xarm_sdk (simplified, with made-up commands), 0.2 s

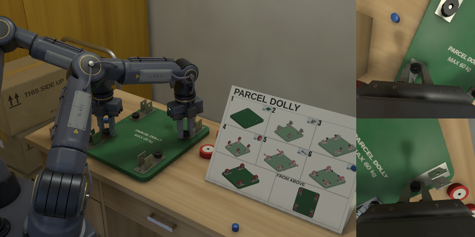R 578 -207 796, 0 0 -100, 91 -41 0, 25. L 439 20 796, 0 0 -100, 35 -94 0, 26. Base. Camera -411 -912 1550, 70 52 -50, 59 -81 -2
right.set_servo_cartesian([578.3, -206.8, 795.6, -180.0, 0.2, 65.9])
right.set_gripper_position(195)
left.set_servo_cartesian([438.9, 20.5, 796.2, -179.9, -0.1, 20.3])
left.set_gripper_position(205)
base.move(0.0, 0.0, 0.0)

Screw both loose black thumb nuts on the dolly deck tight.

right.set_servo_cartesian([578.6, -205.8, 796.8, -179.9, 0.2, 49.6])
right.set_gripper_position(165)
left.set_servo_cartesian([438.8, 20.5, 796.5, -179.9, 0.0, 4.1])
left.set_gripper_position(159)
base.move(0.1, 0.0, 0.0)
